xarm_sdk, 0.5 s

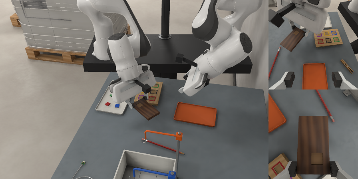R 648 -110 82, 33 29 -90, 68 -73 1, 59. L 630 73 169, -18 -64 -75, -97 26 1, 72. Camera 1472 -15 829, -77 -10 -63, -9 99 -5
right.set_servo_cartesian([648.0, -110.4, 82.4, 179.2, -26.4, 43.0])
right.set_gripper_position(632)
left.set_servo_cartesian([630.2, 73.2, 169.3, 179.6, -41.8, -104.8])
left.set_gripper_position(765)

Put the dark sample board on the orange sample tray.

right.set_servo_cartesian([617.0, -114.4, 112.1, 180.2, -26.5, 70.6])
right.set_gripper_position(525)
left.set_servo_cartesian([641.9, 8.1, 136.7, 179.8, -41.9, -104.8])
